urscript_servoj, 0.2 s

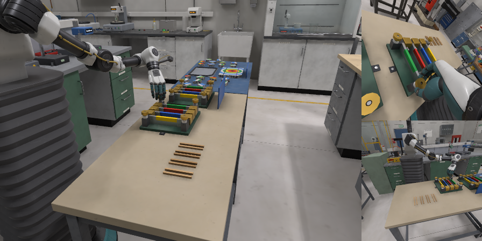R joints 49 -2 36 -31 -109 128, 532 -310 933, 0 -1 -100, -63 -77 0, 25, tips 16 27 124, 21 67 125, 5 67 125, -12 62 122, -27 63 110. Torso joints 459. Base. Camera -470 -1043 1381, 77 47 -43, 52 -86 -1
servoj([0.8537, -0.0326, 0.6301, -0.5327, -1.8948, 2.2259])
rq_move(187)
set_thumb([0.016, 0.027, 0.124])
set_index([0.021, 0.067, 0.125])
set_middle([0.005, 0.067, 0.125])
set_ring([-0.012, 0.062, 0.122])
set_little([-0.027, 0.063, 0.110])
set_torso([0.459])
set_base([0.000, 0.000, 0.0000])

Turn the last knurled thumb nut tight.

servoj([0.7491, -0.0464, 0.8095, -0.6218, -1.8552, 1.9898])
rq_move(171)
set_thumb([0.015, 0.023, 0.124])
set_index([0.020, 0.071, 0.125])
set_middle([0.005, 0.071, 0.125])
set_ring([-0.012, 0.067, 0.122])
set_little([-0.027, 0.068, 0.110])
set_base([0.000, 0.000, 0.0002])
